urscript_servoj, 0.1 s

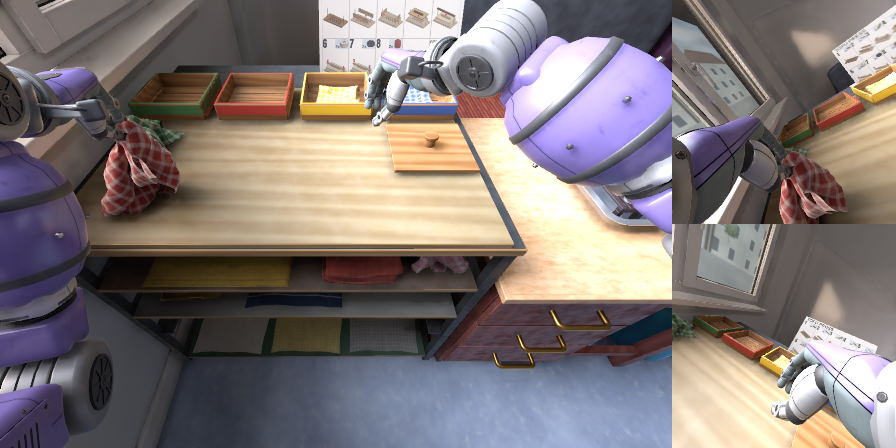R joints 101 37 -57 97 48 -57 45, 667 -67 178, 24 32 -92, 93 21 31, 20, tips 15 29 125, 21 65 125, 4 64 125, -13 65 122. L joints 64 20 9 121 8 -95 10, 583 331 186, 36 10 -93, -89 -25 -37, 0, tips 15 -48 120, 22 -58 126, 5 -55 124, -13 -51 122. Torso joints 299. Base. Head 0 50. Camera 196 0 435, 64 0 -77, 0 -100 0
servoj([1.7589, 0.6489, -0.9949, 1.6960, 0.8364, -1.0027, 0.7848]) # right
rq_move(201) # right
set_thumb([0.015, 0.029, 0.125]) # right
set_index([0.021, 0.065, 0.125]) # right
set_middle([0.004, 0.064, 0.125]) # right
set_ring([-0.013, 0.065, 0.122]) # right
servoj([1.1202, 0.3437, 0.1643, 2.1197, 0.1465, -1.6517, 0.1730]) # left
rq_move(255) # left
set_thumb([0.015, -0.048, 0.120]) # left
set_index([0.022, -0.058, 0.126]) # left
set_middle([0.005, -0.055, 0.124]) # left
set_ring([-0.013, -0.051, 0.122]) # left
set_torso([0.299])
set_base([0.000, 0.000, 0.0000])
set_head([0.0016, 0.8723])

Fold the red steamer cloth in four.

rq_move(202) # right
servoj([1.1751, 0.3396, 0.1355, 2.1439, 0.1720, -1.6957, 0.1627]) # left
set_thumb([0.021, -0.076, 0.103]) # left
set_index([0.020, -0.033, 0.113]) # left
set_middle([0.005, -0.046, 0.119]) # left
set_head([0.0006, 0.8725])
